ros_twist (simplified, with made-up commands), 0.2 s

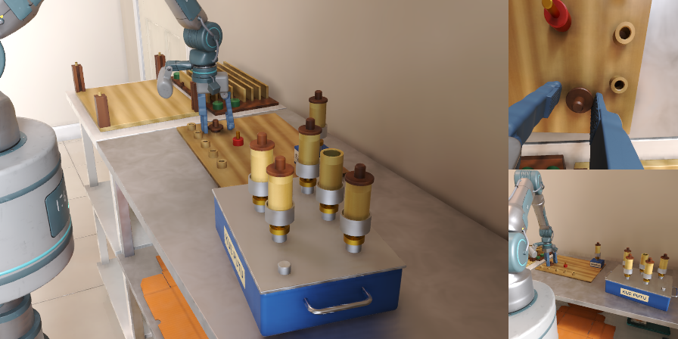R 474 398 23, 0 0 -100, -100 0 0, 52. Base. Camera 456 -1042 572, 9 90 -43, 99 -10 -1

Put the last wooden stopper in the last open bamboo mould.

twist: {linear: {x: 0.001, y: -0.002, z: 0.001}, angular: {x: -0.01, y: 0.01, z: 0.00}}
gripper: {position: 0.012}
cmd_vel: {linear: {x: 0.000, y: 0.000}, angular: {z: 0.00}}
